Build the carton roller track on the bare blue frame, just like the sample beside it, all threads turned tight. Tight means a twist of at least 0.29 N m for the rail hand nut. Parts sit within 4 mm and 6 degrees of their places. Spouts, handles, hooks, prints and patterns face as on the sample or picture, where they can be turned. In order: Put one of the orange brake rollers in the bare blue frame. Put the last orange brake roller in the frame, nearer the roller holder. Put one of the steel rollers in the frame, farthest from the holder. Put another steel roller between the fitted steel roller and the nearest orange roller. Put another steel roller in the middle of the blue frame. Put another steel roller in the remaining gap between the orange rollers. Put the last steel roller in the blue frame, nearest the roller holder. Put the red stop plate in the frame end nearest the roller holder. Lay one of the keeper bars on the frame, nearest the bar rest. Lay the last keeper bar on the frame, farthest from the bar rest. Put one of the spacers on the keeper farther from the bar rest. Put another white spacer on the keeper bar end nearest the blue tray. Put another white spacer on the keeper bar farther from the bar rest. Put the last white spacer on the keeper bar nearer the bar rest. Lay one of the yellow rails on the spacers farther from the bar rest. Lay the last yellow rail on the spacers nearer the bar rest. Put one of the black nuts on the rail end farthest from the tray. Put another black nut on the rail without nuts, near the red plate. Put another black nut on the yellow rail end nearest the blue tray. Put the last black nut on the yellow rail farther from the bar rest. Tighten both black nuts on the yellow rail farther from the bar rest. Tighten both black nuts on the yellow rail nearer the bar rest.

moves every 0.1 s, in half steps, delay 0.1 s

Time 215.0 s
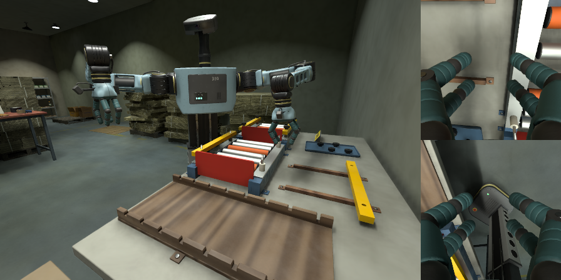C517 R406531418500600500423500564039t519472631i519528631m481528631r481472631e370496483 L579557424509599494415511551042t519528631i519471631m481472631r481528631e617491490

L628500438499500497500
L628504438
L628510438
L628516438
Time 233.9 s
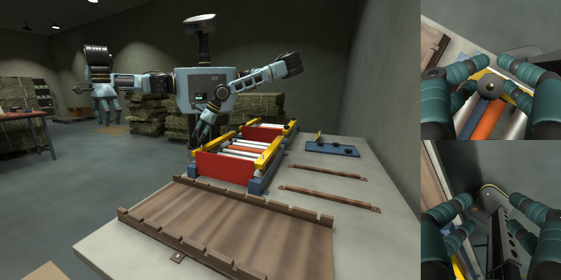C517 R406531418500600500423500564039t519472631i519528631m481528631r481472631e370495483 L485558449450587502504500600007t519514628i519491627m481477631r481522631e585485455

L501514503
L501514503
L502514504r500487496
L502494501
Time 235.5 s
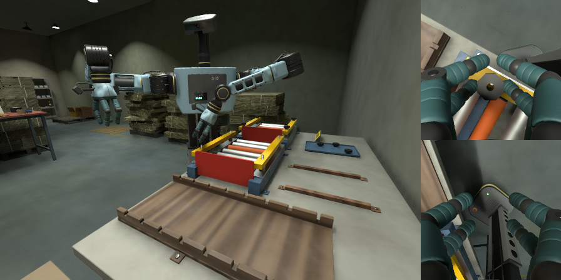C517 R406531418500600500423500564039t519472631i519528631m481528631r481472631e370495483 L486558449450587502504500600007t519514628i519491627m481477631r481522631e585485456

hold
L502500504
hold
L501502506499500497500
L502502508
L501506506
L501510506500500500500
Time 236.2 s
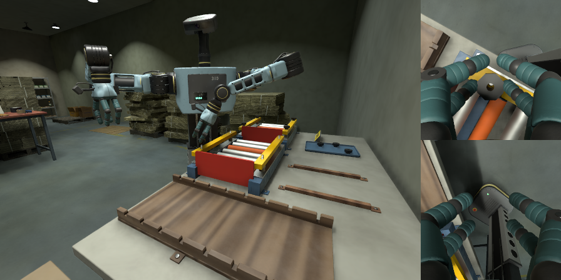C517 R406531418500600500423500564039t519472631i519528631m481528631r481472631e370495483 L486558450451587502504500600007t519514628i519491627m481477631r481522631e585485455

L502514504
L502514504
L503514502
L501514503
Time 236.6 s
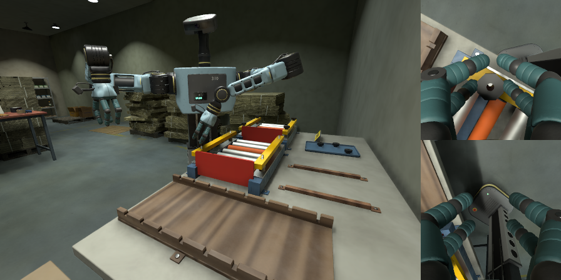C517 R406531418500600500423500564039t519472631i519528631m481528631r481472631e370495483 L486561450451587502504500600007t519514628i519491627m481477631r481522631e584486455

hold
L501506503
Lt500505501i500495502m500508497r500492497
Lt500514503i500484504m500497500r500503500
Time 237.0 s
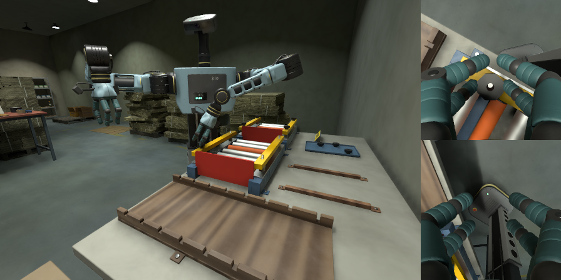C517 R406531418500600500423500564039t519472631i519528631m481528631r481472631e370495483 L485562450451587502504500600007t519514628i519491627m481477631r481522631e584487455

Lt500520502i500476504m500489500r500512500
Lt500516502i500479503m500488501r500513501
Li500486501m500490500r500511500
Lm500495500
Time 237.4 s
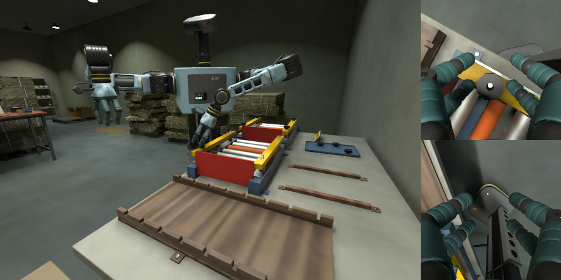C517 R406531418500600500423500564039t519472631i519528631m481528631r481472631e370495483 L486562450451587502504500600048t519533631i519469631m481468631r481532631e584487455

Lt500501500r500502500
hold
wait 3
L504500505
hold
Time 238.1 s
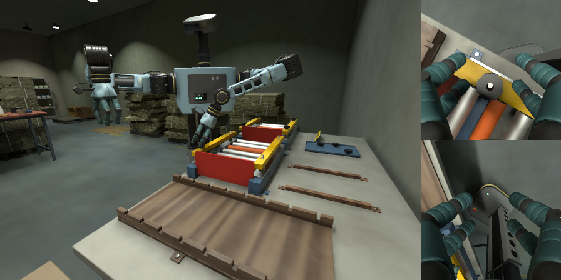C517 R406531418500600500423500564039t519472631i519528631m481528631r481472631e370495483 L486562450451587502504500600054t519535631i519465631m481465631r481535631e584487455

hold
hold
hold
L509484501500498500500
L521470496500494500500t500495500i500505500m500505500r500495500
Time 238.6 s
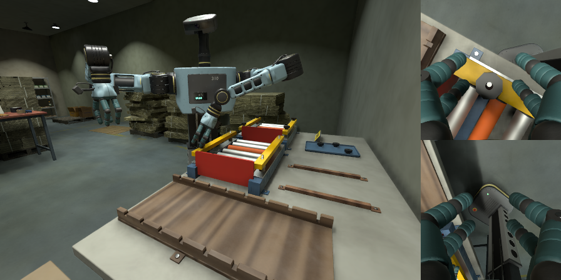C517 R406531418500600500423500564039t519472631i519528631m481528631r481472631e370495483 L486562450451587502503500600054t519535631i519465631m481465631r481535631e584487455

L550456488500484500500t500497500
L578452480500474500500t500496500
L607456474500466500500t500496499i500505499m500505499r500495499e594476576
L624466470500460500500t500499500i500501500m500501500r500499500e602484593
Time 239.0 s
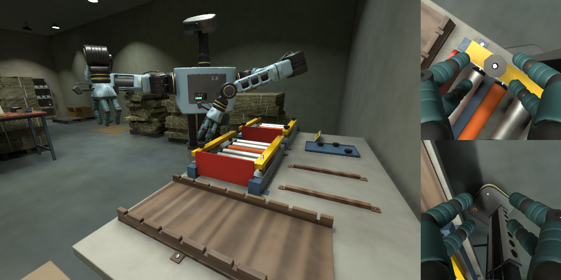C517 R406531418500600500423500564039t519472631i519528631m481528631r481472631e370495483 L497555447451587496491500600044t519530631i519470631m481470631r481531631e596483463

L633476471500456500500e601496607
L636482473500454500500e593508616
L638488477501452498500
L637490479501452498500
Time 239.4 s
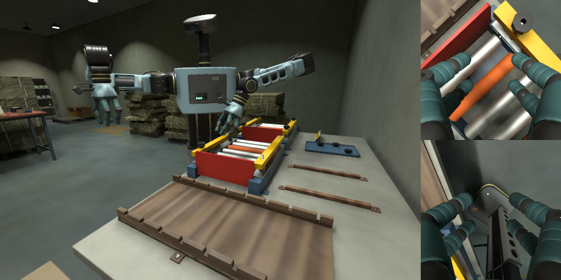C517 R406531418500600500423500564039t519472631i519528631m481528631r481472631e370495483 L516551442453587485469500595044t519531631i519470631m481470631r481530631e608483477

L639494484501450498500
L637498488501450498500
L636500492501450498500
L634500496501450498500
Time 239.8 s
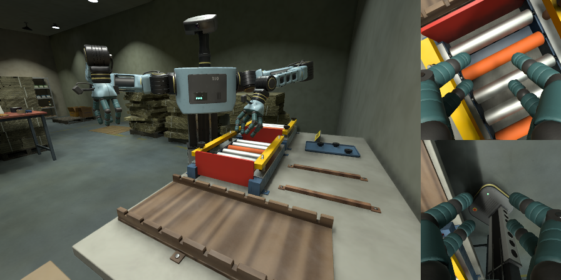C517 R406531418500600500423500564039t519472631i519528631m481528631r481472631e370495483 L542550439460587472441499581045t519531631i519470631m481470631r481530631e621492504

L634500500499450497500
L633500504499452497500
L631502508499452497500
L631502512501450498500
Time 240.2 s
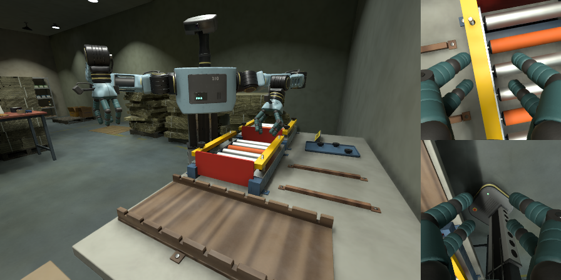C517 R406531418500600500423500564039t519472631i519528631m481528631r481472631e370496483 L564550439469587461421499562045t519531631i519470631m481470631r481530631e622501525

L629502516501450498500e475554590
L628500520501450498500
L624500524501450498500
L623502529501450498500
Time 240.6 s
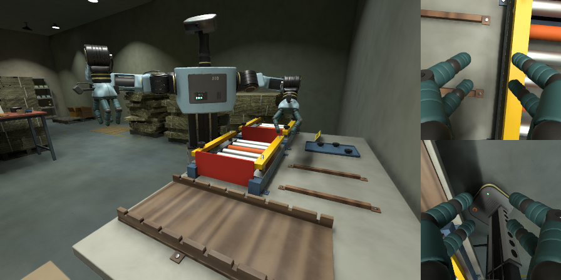C517 R406531418500600500423500564039t519472631i519528631m481528631r481472631e370495483 L585550441481587454407499537045t519531631i519470631m481470631r481530631e617510539

L623500533501450498500e467532562
L621500537501450498500e467530555
L619500543501450498500e466528547
L618500544501450498500e468522544
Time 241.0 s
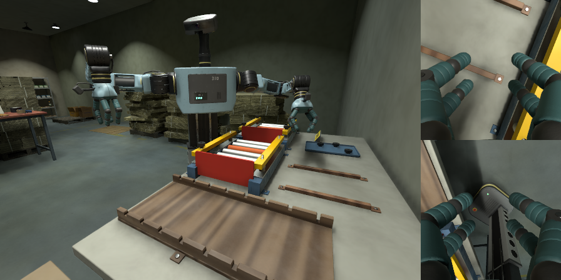C517 R406531418500600500423500564039t519472631i519528631m481528631r481472631e370495483 L605550447494587451400499510045t519531631i519470631m481470631r481530631e611515549

L617502551501450498500e469518539
L617500553501450498500e471516536
L614500558501450498500e472516530
L612500562501450498500e474514526
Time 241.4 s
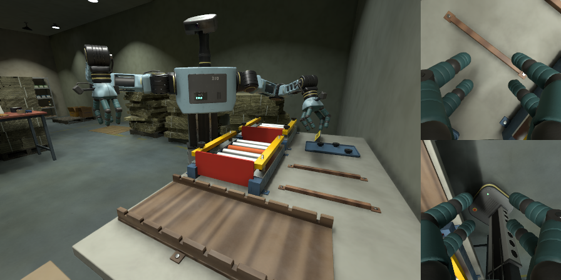C517 R406531419500600500423500564039t519472631i519528631m481528631r481472631e370495483 L624550455508587451402499482045t519531631i519470631m481470631r481530631e606518555

L612500566501450498500e476508528
L611500571501450498500e478506524
L609500574501450498500e480504521
L607500578501450498500e482506517
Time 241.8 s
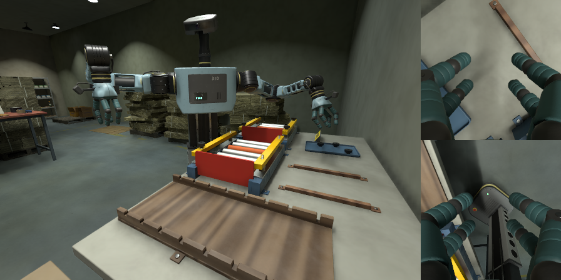C517 R406531419500600500423500564039t519472631i519528631m481528631r481472631e370495483 L643551466521587456410499455045t519531631i519470631m481470631r481530631e602520559

L605500581501450498500e484506514
L605502585501450498500e488502512
L604504590501450498500e489502510
L602508593501450498500e492500509
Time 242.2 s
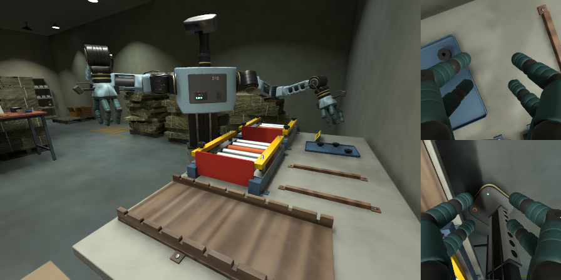C517 R406531419500600500423500564039t519472631i519528631m481528631r481472631e370495483 L658551478531587462424499435045t519531631i519470631m481470631r481530631e601520561

L600514597501450498500e493500507
L598520600501450498500e495502504
L594530603502452497500e496502502
L590540602502454497500e497504501
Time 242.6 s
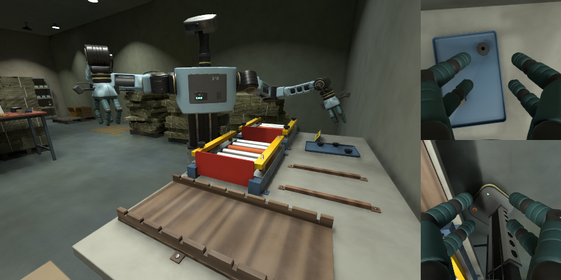C517 R406531419500600500423500564039t519472631i519528631m481528631r481472631e370495483 L676554496541587473448499415045t519531631i519470631m481470631r481530631e599521562

L582556600501458498500e499506497
L574570593501460498500e501510494
L561588580501466498500e504514490
L547600564501474498500e502518489
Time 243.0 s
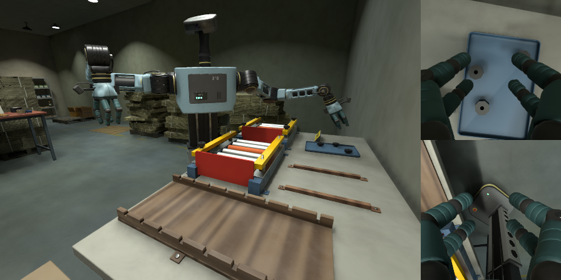C517 R406531419500600500423500564039t519472631i519528631m481528631r481472631e370495483 L688563510546587482466499406045t519531631i519470631m481470631r481530631e599522562

L530594542501484498500e503520488
L516578524501490498500e502518489
L507548511
hold
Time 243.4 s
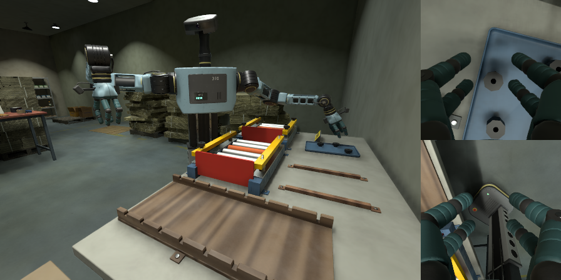C517 R406531419500600500423500564039t519472631i519528631m481528631r481472631e370496483 L693579517547587487476499403045t519531631i519470631m481470631r481530631e600525559

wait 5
L497500501
hold
hold
L498498499
hold
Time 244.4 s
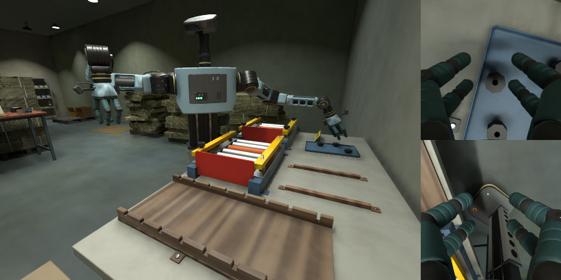C517 R406531419500600500423500564039t519472631i519528631m481528631r481472631e370496483 L693580517548587488476499403045t519531631i519470631m481470631r481530631e600525559

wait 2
L498504499500492500500
L498510496501482498500
L494526494501474498500
L495538492501472498500
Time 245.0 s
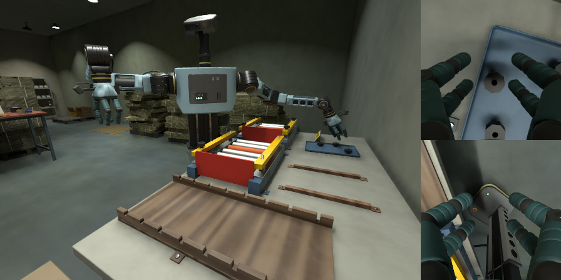C517 R406531419500600500423500564039t519472631i519528631m481528631r481472631e370496483 L693581516549587491482500402045t519531631i519470631m481470631r481530631e600525559

L497544493500478500500e506516483
L498542496t500494500i500506500m500506500r500494500e502516485
L497530501t500498500i500502500m500502500r500498500
L499518502t500495499i500508499m500508499r500492499
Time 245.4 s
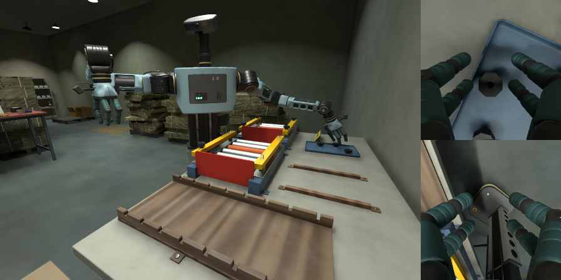C517 R406531419500600500423500564039t519472631i519528631m481528631r481472631e370495483 L693588516549587497494500400040t519528631i519472631m481472631r481528631e601528556

L499508502t500494500i500505500m500505500r500495500
Lt500495500r500495500
Lt500495500i500504500m500504500r500496500
Lt500499499m500503499r500497499
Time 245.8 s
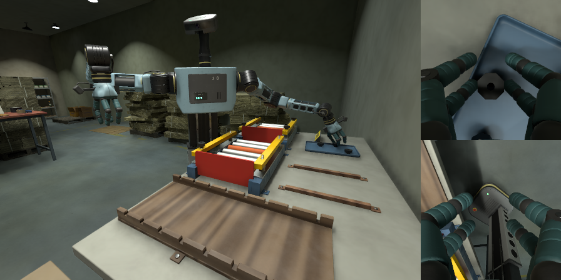C517 R406531419500600500423500564039t519472631i519528631m481528631r481472631e370495483 L693589516549587497494500400028t519522631i519478631m481476631r481524631e601528556

Lt500496499i500507498m500508498r500492498
Lt500493498i500512496m500514496r500486496
Lt500493498i500512496m500515496r500485496
Li500508497
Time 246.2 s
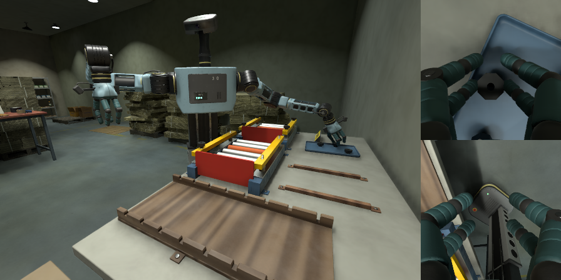C517 R406531419500600500423500564039t519472631i519528631m481528631r481472631e370495483 L693589516549587497494500400011t519515629i519488628m481478631r481522631e601528556

L499492502i500503499
L498476499m500514496
L495448497i500499501m500513496r500487496
L488416493t500501500e494484517
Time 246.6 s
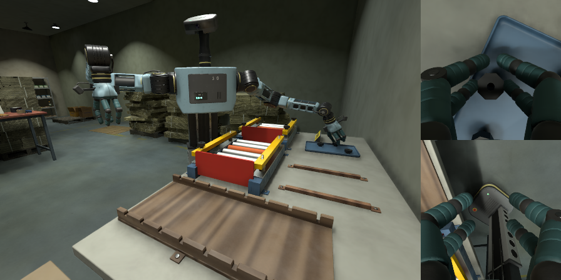C517 R406531419500600500423500564039t519472631i519528631m481528631r481472631e370495483 L692586515549587497494500400007t519514628i519491627m481478631r481522631e601527557

L476394485i500499500m500512496r500488496e493482519
L462382474t500505502i500490503m500503500r500497500e493482519
L444384461m500504500r500496500e494482517
L428394449t500504502i500492503m500505500e493486515
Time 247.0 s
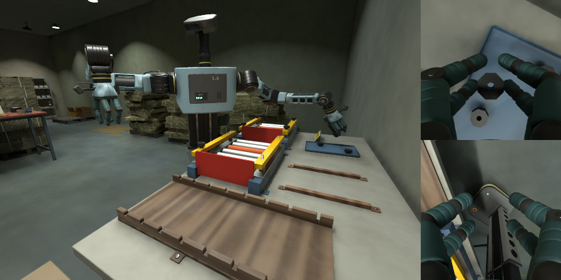C517 R406531419500600500423500564039t519472631i519528631m481528631r481472631e370495483 L687568512550587496493500400017t519518630i519484629m481477631r481523631e599524560

L414412438m500506500r500494500e496490510
L404428431m500507499r500493499e500492504
L396446424m500507499e503496499
L389462420m500508498r500492498e509496494
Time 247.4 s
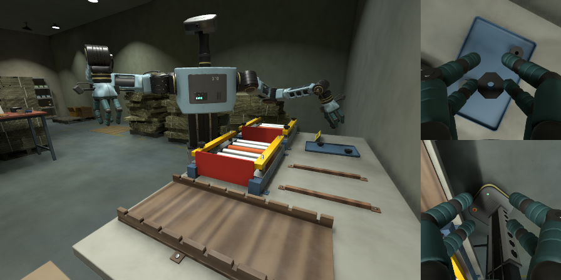C517 R406531419500600500423500564039t519472631i519528631m481528631r481472631e370496483 L674556502550587497493500400022t519519631i519481631m481477632r481523632e599523562

L386474418r500491498e516496486
L384486417m500509498e523494479
L384492417r500490497e529492471
L384496417m500510497r500490497
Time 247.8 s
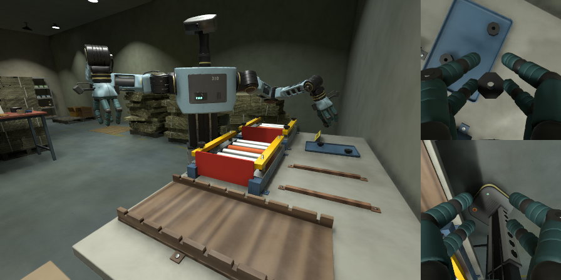C517 R406531419500600500423500564039t519472631i519528631m481528631r481472631e370495483 L656552489550586497494500400022t519519631i519481631m481477632r481523632e600522560

L384498417m500511497r500489497e551464456
L383500416e562444442
L383502416m500512496r500488496e567436421
L380502417m500513496
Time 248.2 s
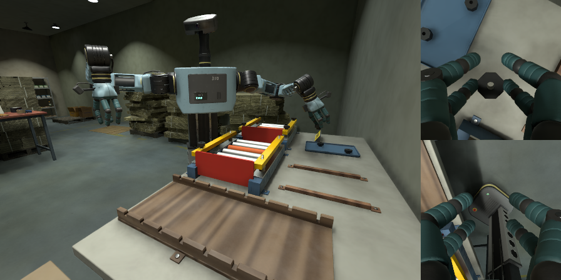C517 R406531419500600500423500564039t519472631i519528631m481528631r481472631e370495483 L634551473550586497494501400023t519519631i519481631m481477632r481522632e611514550

L381502418r500487496
L381502418m500514495
L381500418r500486495
L381500418r500485495
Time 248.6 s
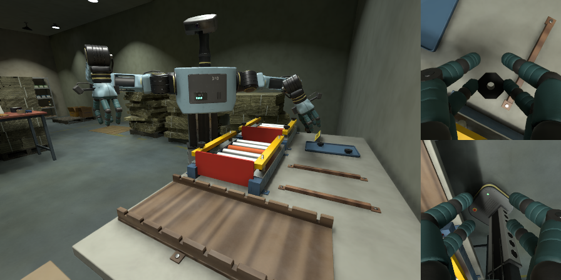C517 R406531418500600500423500564039t519472631i519528631m481528631r481472631e370495483 L617551461550586497494501400023t519519631i519481631m481478632r481522632e619506535

L381500418m500515495
L381500418r500484495e485426329
L381500418m500516495e466426334
L383500419498500503500e446438340
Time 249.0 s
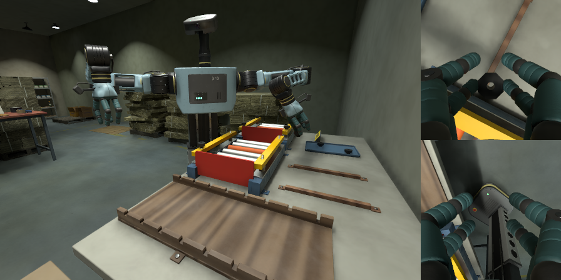C517 R406531418500600500423500564039t519472631i519528631m481528631r481472631e370495483 L596551445550586498494501400023t519519631i519481631m481478632r481522632e620491501

L383500419m500517494r500483494e434452351
L380502420e422468360
L380504420m500518494r500482494e413480371
L380508420e405488383
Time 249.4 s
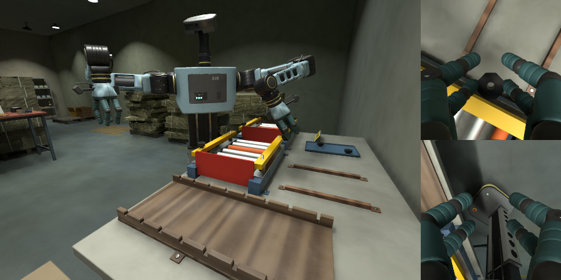C517 R406531418500600500423500564039t519472631i519528631m481528631r481472631e370495483 L577552431550586498494501400023t519519631i519481631m481478632r481522632e609484477

L383510419m500519493r500481493e399500393
L387516421
L401522432m500520493r500480493
L424528448
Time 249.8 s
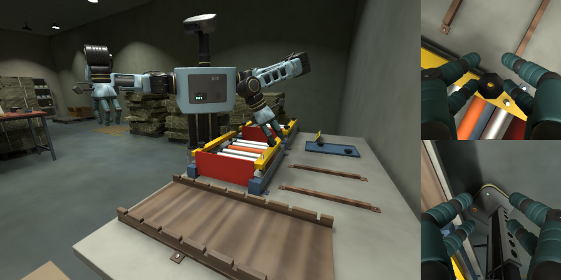C517 R406531418500600500423500564039t519472631i519528631m481528631r481472631e370495484 L560554419550587498494501400023t519519631i519481631m481478631r481522632e596484463

L452526468m500521492r500479492
L476516485
Lm500522492r500478492
hold
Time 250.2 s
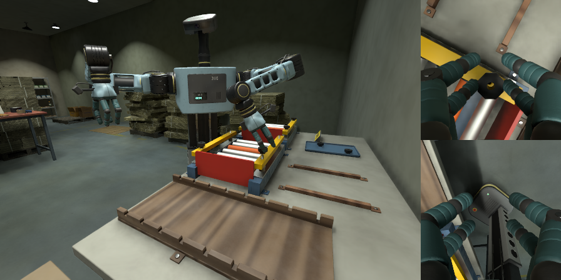C517 R406531418500600500423500564039t519472631i519528631m481528631r481472631e370495484 L552557413550587497494500400023t519519631i519481631m481478631r481522632e586487456

Lm500523492
Lr500477491
hold
L502502504m500524491r500476491
L503504507
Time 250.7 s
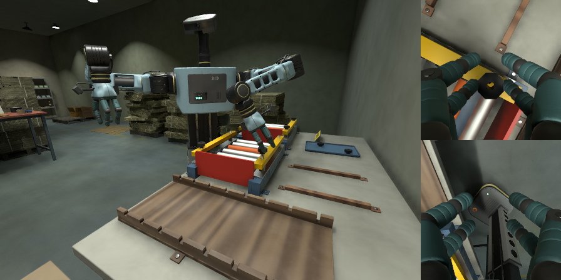C517 R406531418500600500423500564039t519472631i519528631m481528631r481472631e370495484 L552558413550587497494500400023t519519631i519481631m481478632r481522632e586487456

L503508507501500498500r500475490
L504510505m500525490
L502512504
L502514504m500526490r500474490
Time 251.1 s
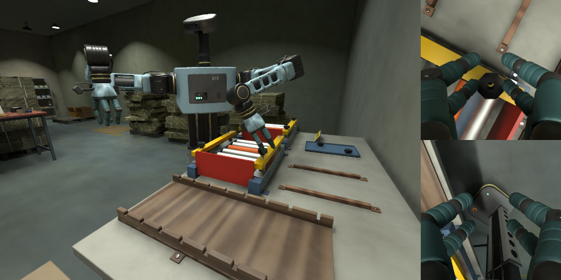C517 R406531418500600500423500564039t519472631i519528631m481528631r481472631e370495484 L552559414550586497494501400023t519519631i519481631m481478632r481522632e586488455

L501514503r500474489
L501514503m500527489
L501510503r500473489
L501506503t500504500i500496500m500523490r500477490
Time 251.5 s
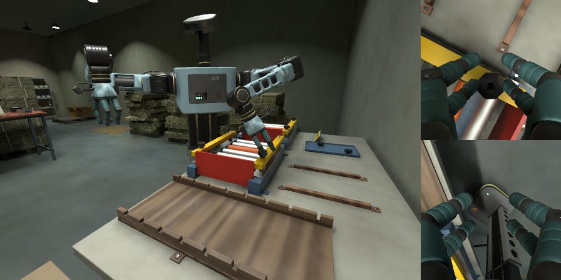C517 R406531418500600500423500564039t519472631i519528631m481528631r481472631e370495484 L552562414550586497494501400023t519519631i519481631m481478632r481522632e585489455

Lt500516500i500484500m500511494r500489494
Lm500509494r500491494
L499500502m500507495r500494495
Lm500505497r500496497
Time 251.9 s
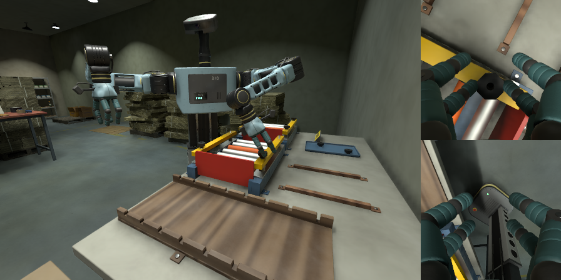C517 R406531418500600500423500564039t519472631i519528631m481528631r481472631e370495484 L552562414550586498494501400051t519534631i519467631m481477630r481522629e585490455

Lm500503498r500498498
Lm500501499r500501499
Lm500499500r500503500
Lm500497500r500505501
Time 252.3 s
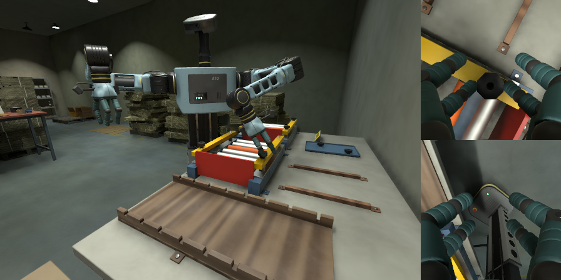C517 R406531418500600500423500564039t519472631i519528631m481528631r481472631e370495484 L552562414550586497494501400054t519535631i519465631m481476629r481524628e585490455

Lm500495501r500508502
Lm500493501r500509502
Lm500492502r500508502
Lm500493501
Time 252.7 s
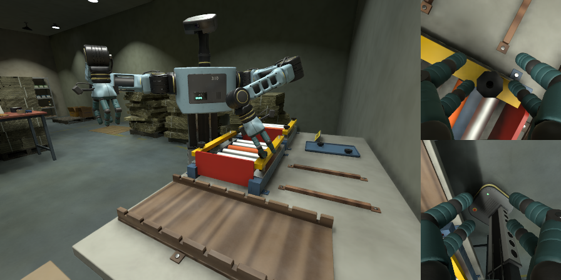C517 R406531418500600500423500564039t519472631i519528631m481528631r481472631e370495484 L552562414550586497494501400054t519535631i519465631m481469630r481533631e585490455

hold
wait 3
L503500502
L504500505
hold
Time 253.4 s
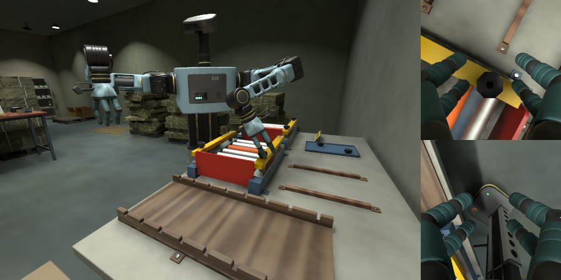C517 R406531418500600500423500564039t519472631i519528631m481528631r481472631e370495484 L552562414550586497494501400054t519535631i519465631m481465631r481535631e585490455

hold
hold
L503490502
L503478502
L502462504
